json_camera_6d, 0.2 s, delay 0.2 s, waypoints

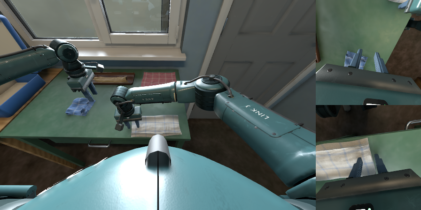R -125 105 572, 5 65 76, -100 10 -2, 36. L -309 -45 532, 1 65 76, 1 76 -65, 36. Base. Head 0 50. Camera 1268, 0 -65 -76
{"right": {"position": [-0.125, 0.105, 0.572], "rotation": [0.086, 0.753, -0.653, -0.995, 0.097, -0.019], "gripper": 0.036}, "left": {"position": [-0.309, -0.045, 0.532], "rotation": [1.000, -0.017, 0.002, 0.014, 0.760, -0.650], "gripper": 0.036}, "base": [0.000, 0.000, 0.000], "head": [0.001, 0.869]}

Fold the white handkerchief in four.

{"right": {"position": [-0.123, 0.106, 0.574], "rotation": [0.086, 0.753, -0.652, -0.995, 0.097, -0.019], "gripper": 0.030}, "left": {"position": [-0.309, -0.044, 0.532], "rotation": [1.000, -0.008, -0.002, 0.005, 0.764, -0.645], "gripper": 0.036}, "base": [0.000, 0.000, 0.000], "head": [0.007, 0.869]}
